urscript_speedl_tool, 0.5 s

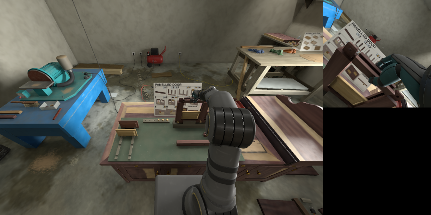R 219 502 572, -2 98 20, -2 -20 98, 19, tips 13 25 105, 19 56 104, 3 56 103. Base. Head 0 45. Camera 806, 0 71 71, 100 0 0

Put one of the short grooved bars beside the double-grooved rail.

speedl(in_tool([-0.001, -0.006, 0.014, 0.18, 0.02, 0.01]), a=5)
rq_move(242)
set_thumb([0.000, 0.000, 0.000])
set_index([0.000, 0.000, 0.000])
set_middle([0.000, 0.000, 0.000])
set_base([0.000, 0.000, 0.000])
set_head([0.00, 0.00])
